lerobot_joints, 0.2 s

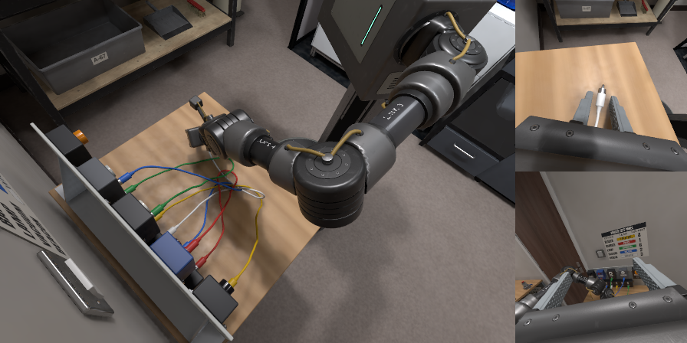R joints 115 40 -52 142 -61 -20 -23, 410 -43 544, 57 82 -7, 81 -58 -8, 110. L joints 88 36 -114 102 -27 4 -106, 536 98 19, 11 -63 -77, -98 -18 0, 30. Torso joints 700. Base. Camera 592 605 699, -23 -45 -86, -96 23 14
{"right_j1.pos": 114.6, "right_j2.pos": 39.8, "right_j3.pos": -51.6, "right_j4.pos": 141.8, "right_j5.pos": -61.1, "right_j6.pos": -20.2, "right_j7.pos": -23.0, "right_grip.pos": 100, "left_j1.pos": 87.9, "left_j2.pos": 35.6, "left_j3.pos": -114.3, "left_j4.pos": 101.8, "left_j5.pos": -27.3, "left_j6.pos": 4.1, "left_j7.pos": -105.6, "left_grip.pos": 28, "t1.pos": 700.4, "forward.pos": 0.0, "left.pos": 0.0, "turn_left.pos": 0.0}

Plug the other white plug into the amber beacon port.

{"right_j1.pos": 114.6, "right_j2.pos": 39.8, "right_j3.pos": -51.6, "right_j4.pos": 141.8, "right_j5.pos": -61.1, "right_j6.pos": -20.2, "right_j7.pos": -23.0, "right_grip.pos": 100, "left_j1.pos": 87.5, "left_j2.pos": 35.5, "left_j3.pos": -114.3, "left_j4.pos": 101.6, "left_j5.pos": -27.1, "left_j6.pos": 3.9, "left_j7.pos": -105.8, "left_grip.pos": 28, "t1.pos": 700.4, "forward.pos": 0.0, "left.pos": 0.0, "turn_left.pos": 0.0}
